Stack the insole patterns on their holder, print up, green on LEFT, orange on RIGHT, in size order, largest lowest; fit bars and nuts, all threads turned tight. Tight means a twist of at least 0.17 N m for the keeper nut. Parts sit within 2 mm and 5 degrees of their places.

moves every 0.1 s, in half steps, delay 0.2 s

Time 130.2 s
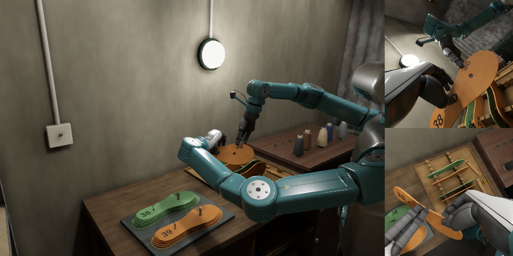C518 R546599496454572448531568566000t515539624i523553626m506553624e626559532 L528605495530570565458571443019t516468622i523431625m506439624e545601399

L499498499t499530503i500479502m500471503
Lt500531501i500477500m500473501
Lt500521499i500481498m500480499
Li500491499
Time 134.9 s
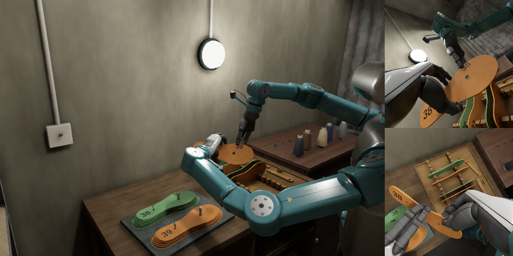C518 R546599496454572448531568566000t515539624i523553626m506553625e626559532 L529607494536564568474577441060t515491624i524413625m506418626e547609396

Lt502483498i500509499m500508498
hold
Li500509500
hold
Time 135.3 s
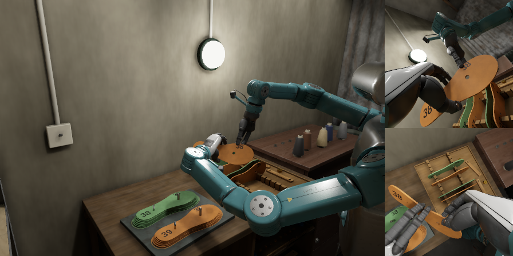C518 R546599496454572448531568566000t514539624i523553625m506553625e626559532 L529607494536564568474577441058t515489624i524414625m506419625e547609396

Rt500508498i499495498m500497499
R500496500t501500500i500499500m500499500 L500496500
Rt500499500i500501500m500501500 L500494500
R500496500t500499500i500502500m500502500
Rt500499500i500503500m500503500
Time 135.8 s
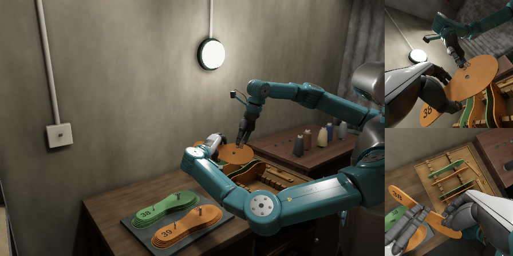C518 R547599496454572448531568566002t515537625i524554626m506554625e626558532 L529607494536564568474577441058t515489624i524414625m506419625e547609396

Rt500498500i500503500m500503500
R502496504t500494500i500507500m500507500
R504486511t500495500
R508474521501498501500 L498502496497496500500
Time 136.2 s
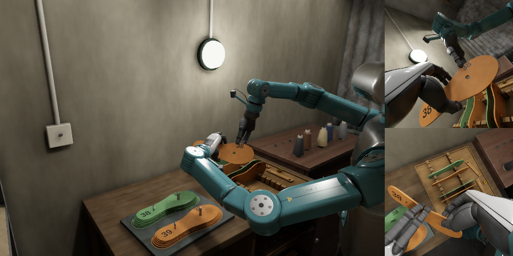C518 R547598496454572448531568566008t514535625i523558626m506558625e626558532 L529607494536564568474577441058t515489624i524414625m506419625e547609396

R512468532503498500500t501499500 L495506488494492500500
R514480544513488498500t501501500i500499500m500499500e516482512 L485514468486482498500
R513506554525474496500e512488511 L470526444471468496500
R514534566539460492500e511496512 L460538422461456495500
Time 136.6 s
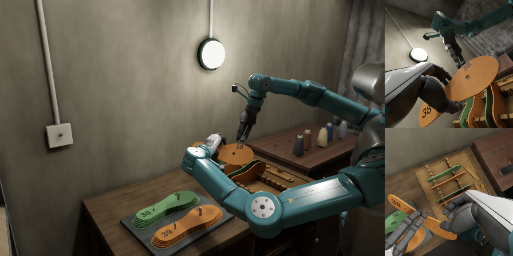C518 R549593503456574449528565570015t515532625i524562626m506562625e629555534 L527608491532567567479574436058t515489624i524414625m506419625e547609391

R515550580550448491500 L453544408456446496500
R515560588556442491500 L449548404451442494500e519438400
R517562590557440489500 L446548404451442494500e519436421
R518564588559440488500 L446548404451442494500
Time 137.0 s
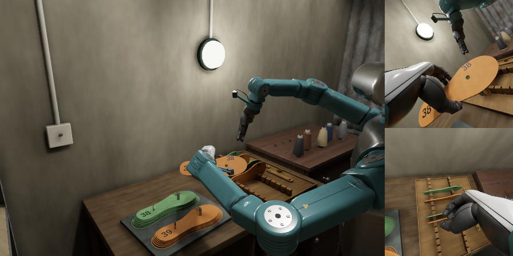C518 R553603520477591466502536593013t515532625i523561626m506561625e632555538 L517618472512586550510549413058t515489624i524414625m506419625e550599369

R518564588560440489500 L446552404450442493500
R518562583556442491500 L448552411453444493500
R519558575552446490500 L451556419457448494500
R515548561541458493500e524502524 L462550437466460496500
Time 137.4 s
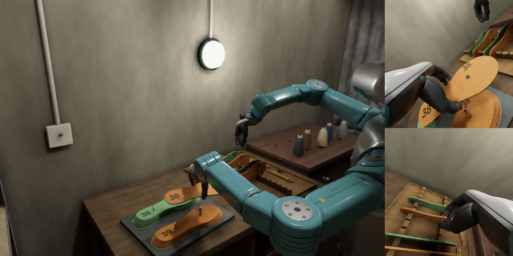C518 R557617540493600501461496592013t515532625i523561626m506561625e637558546 L505630451501598519548516414058t515489624i524414626m506419625e553591359

R510530541525474496500e515498513 L475536462479476497500
R504514520513488498500e507500507 L489518482490488499500
R502506507506496500500e502506504 L497508495
hold
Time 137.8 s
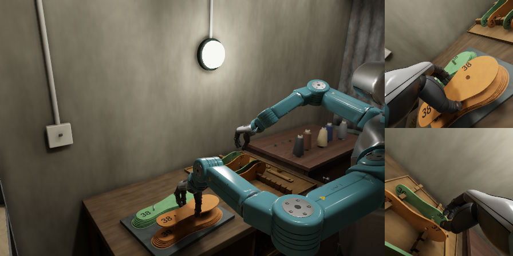C518 R560624550495598521441480578013t515532625i523561626m506561625e641559549 L499638441501600503566501425058t515489624i524414626m506419625e553591360

hold
hold
hold
R500512497 L500502500
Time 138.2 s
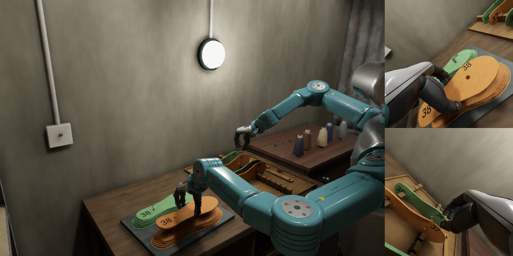C518 R560624550495597522441479578013t515532625i523561626m506561625e641559549 L499638441501600502566501425058t515489624i524414625m506419625e553591360

R500526497 L500506500501502499500
R499538499 L501506501504502496500
R500542500t500504500i500496500m500498500 L501506501504500496500
R500540500t500506500i500494500m500495500 L500508500
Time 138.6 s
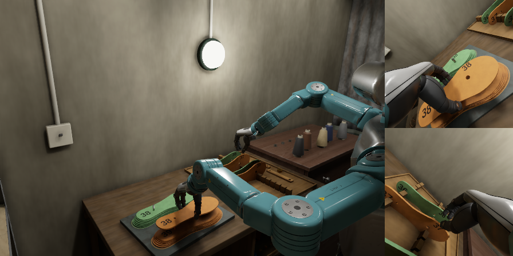C518 R560629550495597522441479578013t515532625i523561626m506561625e639562550 L499639441502600504565501424058t515489624i524414626m506419625e553591360

R500530500t500506500i500494500 L499510499
R500518500t500506500i500494500m500495500 L500512500
R500508500t500505500i500494500m500495500 L500514500
Rt500500499i500499499m500495500 L500510500
